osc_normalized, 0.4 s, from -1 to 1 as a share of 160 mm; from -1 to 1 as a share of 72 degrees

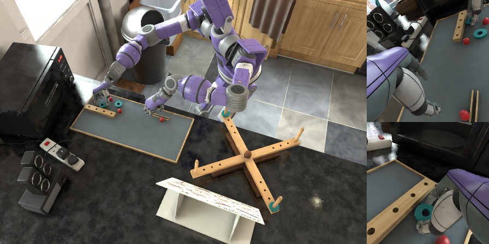R 739 -117 23, 20 37 -91, 87 -49 0, 22, tips 16 20 124, 15 71 125, 7 44 67, -10 40 58. L 539 149 133, 0 0 -100, -99 17 0, 34, tips 15 -13 124, 15 -80 126, 7 -44 74, -10 -40 66. Base. Camera 862 993 1345, -28 -49 -82, -87 49 1

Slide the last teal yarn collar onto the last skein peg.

[-0.068, -0.072, 0.184, -0.001, 0.000, 0.007, 0.83, -0.004, -0.063, 0.019, -0.007, 0.064, 0.020, 0.000, 0.007, -0.023, 0.000, 0.011, -0.010, 0.167, -0.306, -0.104, -0.075, 0.010, 0.000, 0.33, 0.000, 0.000, 0.000, 0.000, 0.000, 0.000, 0.000, 0.000, 0.000, 0.000, 0.000, 0.000, 0.000, 0.000, 0.000]
